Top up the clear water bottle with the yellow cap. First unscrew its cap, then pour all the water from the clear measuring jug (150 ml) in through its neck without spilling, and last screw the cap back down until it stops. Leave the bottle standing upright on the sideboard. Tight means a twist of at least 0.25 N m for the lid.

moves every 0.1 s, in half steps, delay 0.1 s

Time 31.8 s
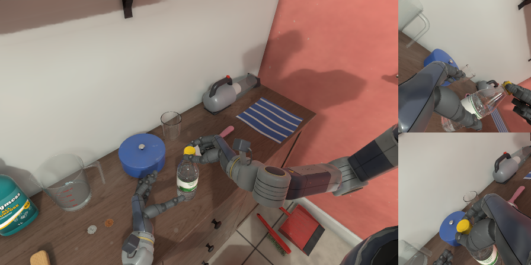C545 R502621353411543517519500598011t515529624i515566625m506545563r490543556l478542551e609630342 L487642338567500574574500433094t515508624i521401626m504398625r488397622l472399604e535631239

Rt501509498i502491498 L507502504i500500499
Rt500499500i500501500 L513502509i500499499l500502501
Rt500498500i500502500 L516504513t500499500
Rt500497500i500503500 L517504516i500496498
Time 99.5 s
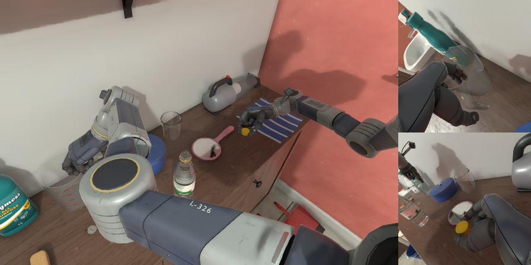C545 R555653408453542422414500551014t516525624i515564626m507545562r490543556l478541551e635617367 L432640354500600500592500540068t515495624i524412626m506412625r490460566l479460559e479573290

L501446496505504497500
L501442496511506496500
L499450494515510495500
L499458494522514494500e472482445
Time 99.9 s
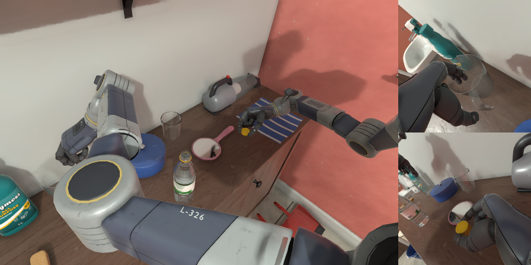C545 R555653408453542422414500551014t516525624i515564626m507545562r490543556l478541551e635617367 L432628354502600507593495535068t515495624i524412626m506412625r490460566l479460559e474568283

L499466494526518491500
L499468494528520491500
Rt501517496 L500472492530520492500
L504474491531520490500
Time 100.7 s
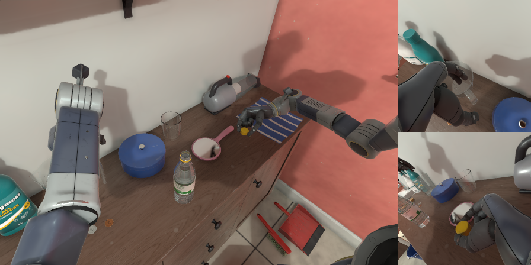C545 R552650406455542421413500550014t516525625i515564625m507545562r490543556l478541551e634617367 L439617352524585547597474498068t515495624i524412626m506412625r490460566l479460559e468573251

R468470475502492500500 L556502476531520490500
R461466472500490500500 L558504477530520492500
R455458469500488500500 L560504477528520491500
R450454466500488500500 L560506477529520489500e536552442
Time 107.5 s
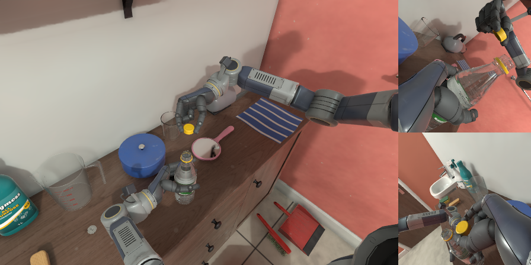C545 R501614368493542410400500507014t515525624i515564626m507545562r490543556l478541551e601602382 L506646351599500512512500401061t515490624i521398626m504429625r488430622l473408608e496617260

Lm500505500r500499500
Lm500505500
Lm500505500
Lm500505500
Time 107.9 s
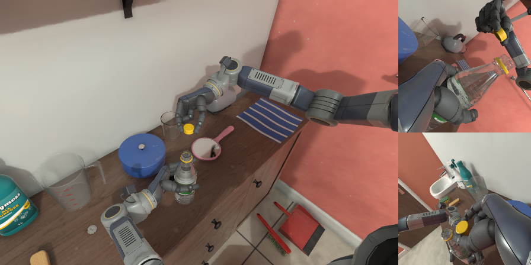C545 R501614368493542410400500507014t515525624i515564626m507545562r490543556l478541551e601602382 L506646351599500512512500401058t515490624i521398626m504435625r488429622l473408608e496617260

Lt500496500i500499500m500501500r500492500l500501500
L500500498t500487499i500505501m500502498
Lt501479497i500510502m500505497r500495500l500502501
L503502496t501478496i500511502m500507497r500503500
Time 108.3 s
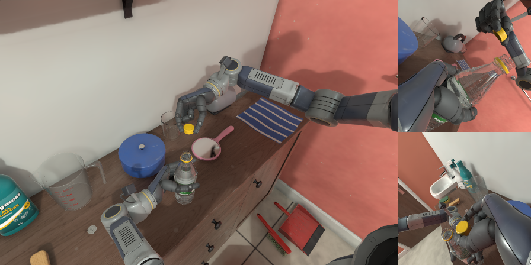C545 R501614368493542410400500507014t515525624i515564626m507545562r490543556l478541551e601602382 L506646351599500512512500401047t516482624i521404627m504436625r488422622l473410609e496617260

Lt500481497i500508501m500508498r500503500
L500502498i500505500m500510498r500503500
Li500503500r500503499l500501500
Lt499486497i500503500m500511497
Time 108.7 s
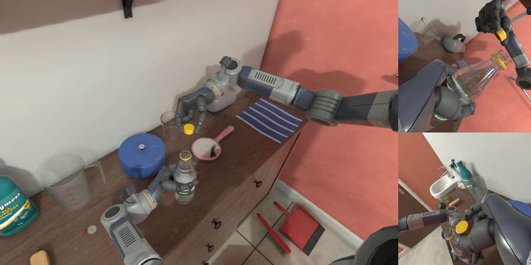C545 R501614368493542410400500507014t515525624i515564626m507545562r490543556l478541551e601602382 L506647351599500512512501401037t518476623i521412627m504435626r488426621l473409609e496617260

L502502498t499485497m500512497r500502500l500502501
Lm501512496l500503501
Li500502500r500502500
hold
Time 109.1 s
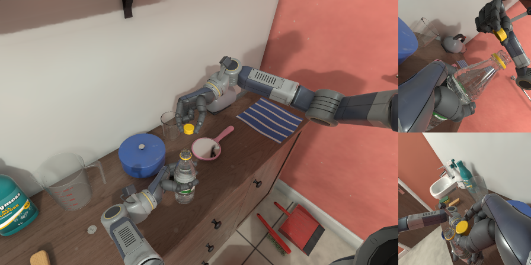C545 R501614368493542410400500507014t515525624i515564626m507545562r490543556l478541551e601602382 L506647351599500512512501401036t518475623i521414627m504435627r488427621l473411609e496617260

hold
L502502498
hold
hold
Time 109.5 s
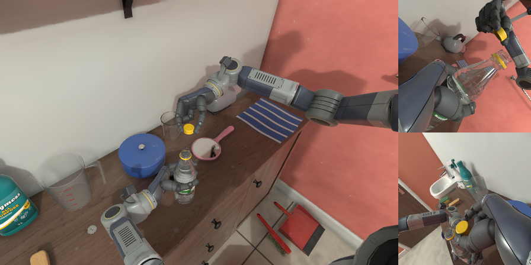C545 R501614368493542410400500507014t515525624i515564626m507545562r490543556l478541551e601602382 L506647351599500512512501401036t518475623i521414627m504436627r488427621l473411609e496617260

hold
hold
hold
hold
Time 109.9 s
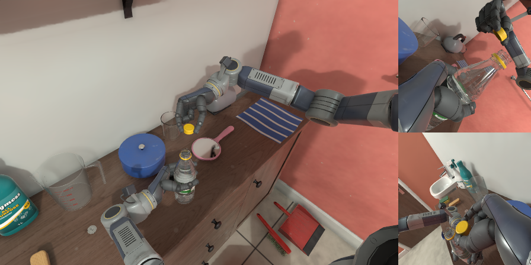C545 R501614368493542410400500507014t515525624i515564626m507545562r490543556l478541551e601602382 L506647351599500512512501401036t518475623i521414627m504436627r488427621l473411609e496617260

hold
R500498490500496500500
R498500479500490500500
R493500464500482500500
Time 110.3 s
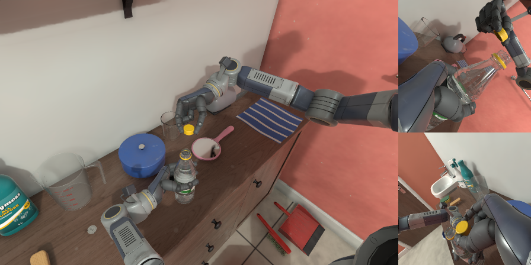C545 R501614366497542409400500504014t515525624i515564626m507545562r490543556l478541551e600602382 L506647351599500512512501401036t518475623i521414627m504436627r488427621l473411609e496617260

R491500453500476500500
R492502449500474500500
R493504452500476500500
R497508463500484500500
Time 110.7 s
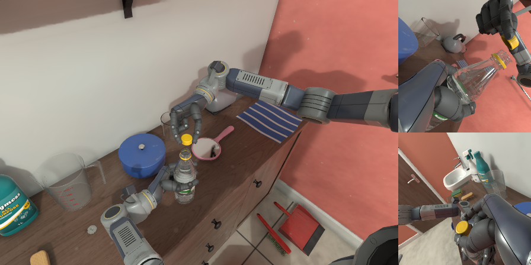C545 R499615354515542411401501483014t515525624i515564626m507545562r490543556l478541551e591599381 L506647351599500512512501401036t518475623i521414627m504436627r488427621l473411609e496617260

R501512474500492500500
R503514486
R502514492
R501514496e498498500
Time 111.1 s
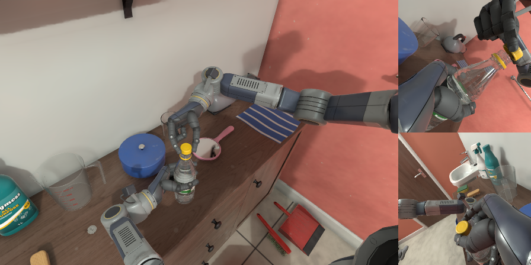C545 R499618352517542411402500481014t515525624i515564626m507545562r490543556l478541551e589601379 L506647351599500512512501401036t518475623i521414627m504436627r488427621l473411609e496617260

R502512498
R502508500
R502506500
R502502498502504500500t501517496 L502502498498496500500
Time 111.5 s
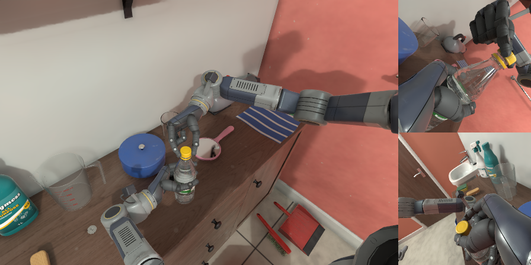C545 R499620352517542411402500482014t515525624i515564626m507545562r490543556l478541551e589600379 L506647351599500512512501401036t518475623i521414627m504435627r488427621l473411609e496617260

R504500499502510500500 L502502498498494500500
R506500499500516500500 L502502498498490500500
R506502501500522500500 L502502500498488500500e507508477
R506502499500530500500 L502502500498484500500
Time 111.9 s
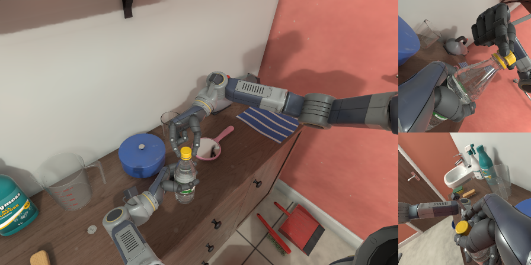C545 R499620352506542410400500493014t515525624i515564626m507545562r490543556l478541551e596605379 L507647351598500518518501402035t518475623i521414627m504436627r488427621l473411609e498618256

R506502499500534500500 L500502500498478500500
R506500499500536500500 L500502500498476500500
R507502497500538500500e557532479 L500502500498478500500
R507502497500538500500 L500502502498478500500
